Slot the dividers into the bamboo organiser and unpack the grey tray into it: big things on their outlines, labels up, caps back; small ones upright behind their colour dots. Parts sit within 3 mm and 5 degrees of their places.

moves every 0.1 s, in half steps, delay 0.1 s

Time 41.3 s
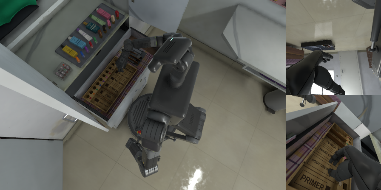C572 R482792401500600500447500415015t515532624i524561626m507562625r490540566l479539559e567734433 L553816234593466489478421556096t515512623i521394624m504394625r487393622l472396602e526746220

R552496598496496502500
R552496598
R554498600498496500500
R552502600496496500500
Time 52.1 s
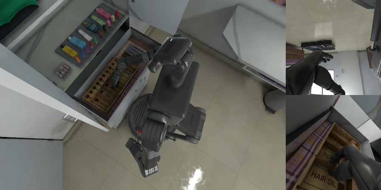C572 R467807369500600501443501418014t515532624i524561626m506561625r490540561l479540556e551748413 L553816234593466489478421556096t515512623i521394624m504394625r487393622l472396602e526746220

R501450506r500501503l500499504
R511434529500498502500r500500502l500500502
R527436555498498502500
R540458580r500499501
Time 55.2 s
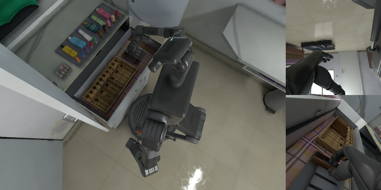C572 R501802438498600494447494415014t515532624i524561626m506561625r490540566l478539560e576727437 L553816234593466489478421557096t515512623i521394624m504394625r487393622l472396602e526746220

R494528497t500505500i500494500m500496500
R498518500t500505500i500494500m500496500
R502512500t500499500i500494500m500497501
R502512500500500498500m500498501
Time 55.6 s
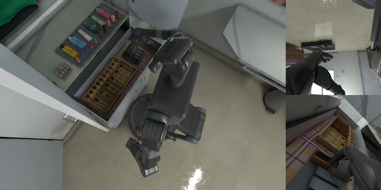C572 R500805437497600494447493415004t515536625i524555626m506555624r490540566l478539560e575729435 L553816234593466489478420556096t515512623i521394624m504394625r487393622l472396602e526746220

Rt500504499i499497499m500502501
Rt501511497i498497498m500503500r500500499l500500499
Rt501516496i498496498m500501500r500500497l501500497
Ri499495498m500499500
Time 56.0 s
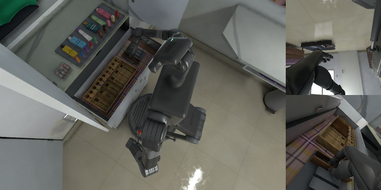C572 R500805437497600493448493415002t515537625i524553626m506554623r490540565l478539559e574729435 L553817234593466489478421556096t515512623i521394624m504394625r487393622l472396602e526746220

Rt501512496i499493497r500500497l501501497
R500502500r500500497
R500480498i498493497r500500497l500500498
R498452496m499497499r500500497l500500498
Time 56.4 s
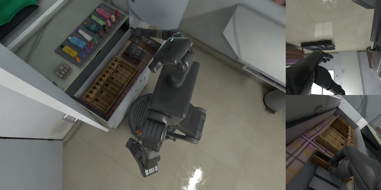C572 R500805438498600494447493415001t515538624i525553626m507555624r490540561l479540556e575729436 L553816234593466489478421557096t515512623i521394624m504394625r487393622l472396602e526746220

R493422489e521458526
R485422470496500500500m499496498r500501497l500501498e516462522
R474446441492500501500
R462472422490498501500
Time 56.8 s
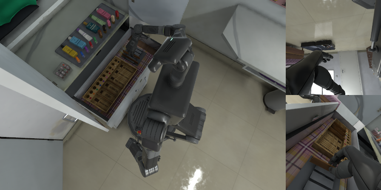C572 R498792435498600493447493415001t514538624i524553626m506555625r490540559l479540553e578722440 L553816234593466489478421557096t515512623i521394624m504394625r487393622l472396602e526746220

R456488413490500503500r499501498l500501498
R454494413490500503500
R455496411490500503500
R455496411490500503500r500502499
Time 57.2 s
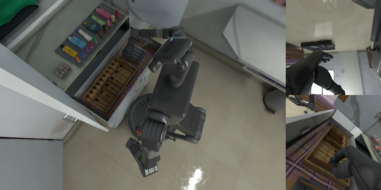C572 R490789417497599486448486416001t514538624i524553625m506555624r490542556l478542551e575727437 L553816234593466489478421557096t515512623i521394624m504394625r487393622l472396602e526746220

R455496409490500503500
R456500413492500503500
R458508417492500503500
R467514432492500503500
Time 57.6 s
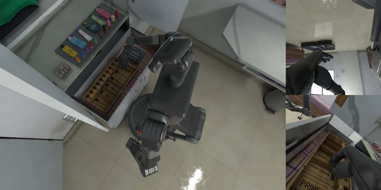C572 R480788395494598479448479417001t514538624i524553625m506555624r490543555l478542551e567736430 L553816234593466489478421556096t515512623i521394624m504394625r487393622l472396602e526746220

R478522458
R488524481498500500500
R495514493
R498504498m500495498
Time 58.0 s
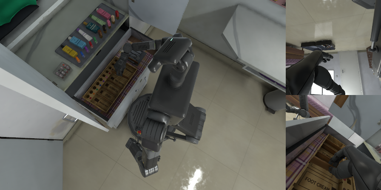C572 R476792387494597476449476418001t514538624i524553625m506555624r490543555l478542551e564740426 L553816234593466489478421556096t515512623i521394624m504394625r487393622l472396602e526746220

hold
R500500500
hold
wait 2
R500504500500506502500
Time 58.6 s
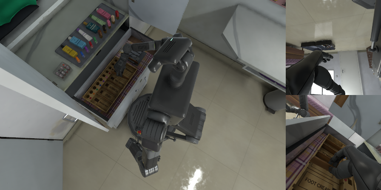C572 R476793386494597475449476418001t514538624i524553625m506555624r490543555l478542551e564740426 L553816234593466489478421557096t515512623i521394624m504394625r487393622l472396602e526746220

R498506500500512502500
R498506500500512502500
R498506502500510502500
R500508500
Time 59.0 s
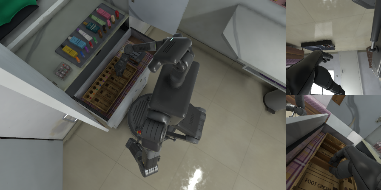C572 R476794386491597476444475421001t514538624i524553625m506555624r490543555l478542551e566741425 L553816234593466489478421556096t515512623i521394624m504394625r487393622l472396602e526746220

R500508500
R498510500
R498510500498502500500t502511497i498494498m500495497
R500506500498504500500
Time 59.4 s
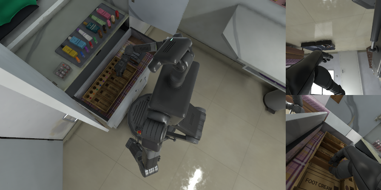C572 R476796386490597476442475423001t514538624i524553625m506555624r490543555l478542551e567741425 L553816234593466489478421556096t515512623i521394624m504394625r487393622l472396602e526746220

R500502500500506500500
R500500500500508500500
R500502502500508498500
R500502502500508498500
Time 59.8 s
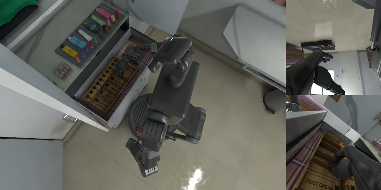C572 R476797386489596475438474426001t515538625i524553626m506554624r490543555l478542551e569742424 L553816234593466489478421556096t515512623i521394624m504394625r487393622l472396602e526746220

R498502500500508500500
R498502500500504502500
R498502502502500502500
hold
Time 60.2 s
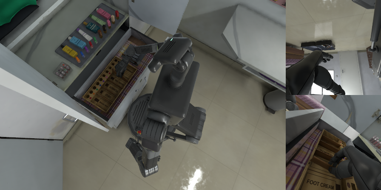C572 R476797386488596476435474428001t515538625i524553626m506554624r490543555l478542551e570742424 L553816234593466489478421556096t515512623i521394624m504394625r487393622l472396602e526746220

hold
R498494500500496498500
R498490500
R496490500502494496500
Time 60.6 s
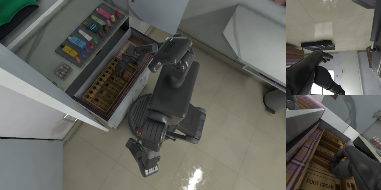C572 R476797386488597477436475427001t515538625i524553626m506554624r490543555l478542551e570742424 L553816234593466489478421556096t515512623i521394624m504394625r487393622l472396602e526746220

R498494500505492494500
R498496502503492494500
R498498502503494494500
R498498500502494496500
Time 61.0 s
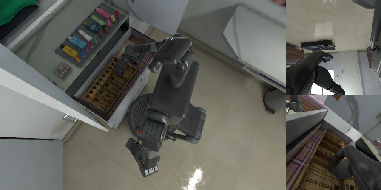C572 R476796386493597478440479423001t515538625i524553626m506554624r490543555l478542551e566741425 L553816234593466489478421556096t515512623i521394624m504394625r487393622l472396602e526746220

R498498498502492496500
R498498500503492494500
R498498500503494494500
hold
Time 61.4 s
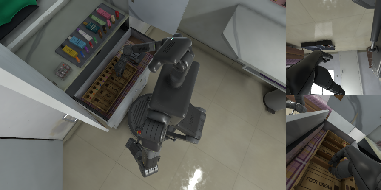C572 R476795386497598480443482420001t515538625i524553626m506554624r490543555l478542551e564740426 L553816234593466489478421556096t515512623i521394624m504394625r487393622l472396602e526746220

R498500500500498500500
hold
hold
R498504500500498498500
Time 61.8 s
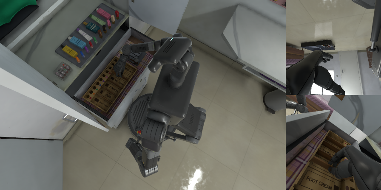C572 R476795386498598481444483419001t515538625i524553626m506554624r490543555l478542551e563740426 L553816234593466489478421556096t515512623i521394624m504394625r487393622l472396602e526746220

R498508500500498496500
R498508500500502496500
R500504500500506498500
R500502500500508500500
